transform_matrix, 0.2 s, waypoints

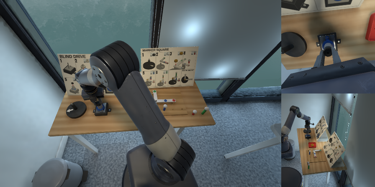R 473 297 103, 1 1 -100, -4 -100 -1, 25. Head -14 52. Camera 14 136 719, 60 -15 -79, -24 -97 0
matrix: 0.999 -0.036 0.011 0.473 -0.036 -0.999 0.008 0.297 0.010 -0.008 -1.000 0.103; gripper: 0.025
head: -0.245 0.908

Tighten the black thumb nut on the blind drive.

matrix: 0.667 -0.745 0.010 0.473 -0.745 -0.667 0.008 0.298 0.001 -0.013 -1.000 0.103; gripper: 0.020
